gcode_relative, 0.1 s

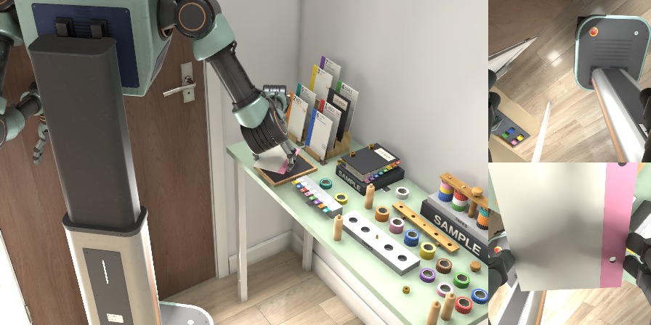R 317 -391 81, -2 0 -100, -26 -97 0, 100, tips 0 -60 146, 12 57 147, -12 57 147. L 139 242 139, -1 1 -100, -2 -100 -1, 126, tips 0 75 145, 12 -74 147, -12 -74 147. Base. Camera -1242 -590 1206, 80 15 -58, 17 -98 -2

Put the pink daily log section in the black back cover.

T1 G91 G1 X-3.2 Y4.0 Z-1.6 A-0.1 B0.1 C-6.0 S85.3
